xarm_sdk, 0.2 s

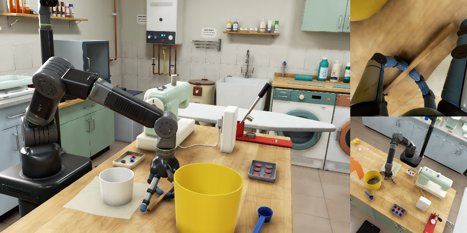R 547 -20 2, 0 0 -100, -98 20 0, 10, tips 0 -13 131, 115 0 129, 0 13 130, -114 -1 130. Camera 869 -849 529, -32 91 -27, 94 34 3
arm.set_servo_cartesian([547.3, -20.0, 1.8, 179.9, -0.1, -101.7])
arm.set_gripper_position(58)
arm.move_thumb(0.0, -13.5, 130.8)
arm.move_index(114.8, -0.3, 129.0)
arm.move_middle(0.0, 12.7, 130.0)
arm.move_ring(-114.2, -0.8, 129.5)

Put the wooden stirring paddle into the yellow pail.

arm.set_servo_cartesian([545.1, -20.0, 22.8, 179.9, -0.1, -101.7])
arm.set_gripper_position(0)
arm.move_thumb(0.0, -1.1, 121.3)
arm.move_index(114.5, -0.3, 129.2)
arm.move_middle(0.2, -5.7, 115.7)
arm.move_ring(-117.4, -0.4, 126.2)
